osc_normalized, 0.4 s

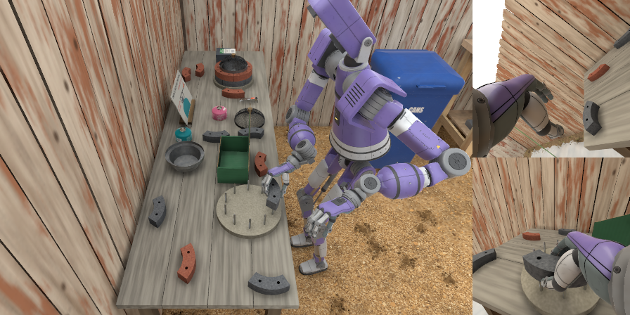R 364 226 114, 26 57 -78, 96 -15 21, 40, tips 15 18 124, 20 75 125, 3 72 125, -13 73 122. L 301 498 220, 45 42 -79, -84 -10 -53, 61, tips 15 -9 124, 21 -85 126, 4 -85 125, -12 -85 122. Base. Camera 674 1072 1109, -13 -73 -67, -99 17 1

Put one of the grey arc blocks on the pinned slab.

[-0.006, 0.003, -0.103, -0.011, 0.016, 0.000, 0.48, 0.000, 0.000, 0.000, 0.000, 0.000, 0.000, 0.000, 0.000, 0.000, 0.000, 0.000, 0.000, 0.000, 0.000, 0.000, 0.000, 0.000, 0.000, -0.28, 0.000, 0.000, 0.000, 0.000, 0.000, 0.000, 0.000, 0.000, 0.000, 0.000, 0.000, 0.000, 0.000, 0.000, 0.000]
